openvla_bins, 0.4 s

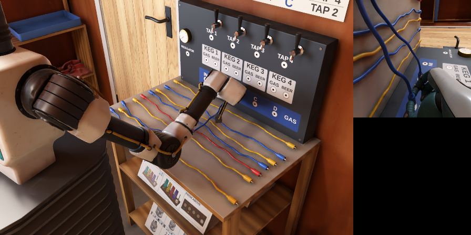R 218 -74 1273, 58 20 79, -69 -40 61, 3, tips 19 33 107, 18 57 108, 7 45 63, -10 43 56, -22 42 51. Base. Camera 754, -4 -81 -58

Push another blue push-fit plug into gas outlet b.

128 127 133 128 134 132 0 128 128 128 128 128 128 128 128 128 128 128 128 128 128 128 128 128 128
